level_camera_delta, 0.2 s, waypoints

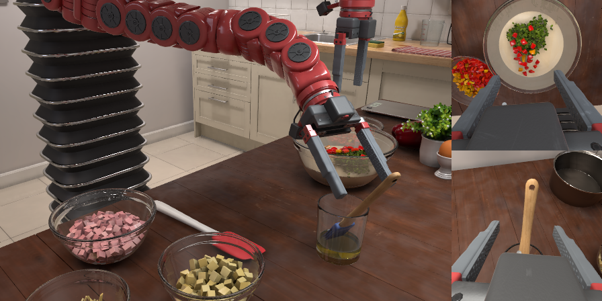R 203 270 546, 31 61 -73, -92 -1 -40, 80. L 266 196 892, 0 100 0, -71 0 -71, 80. Camera 415, 0 37 93, 100 0 0

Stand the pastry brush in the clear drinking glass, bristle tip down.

R488469526500500499500 L500499500500500500500
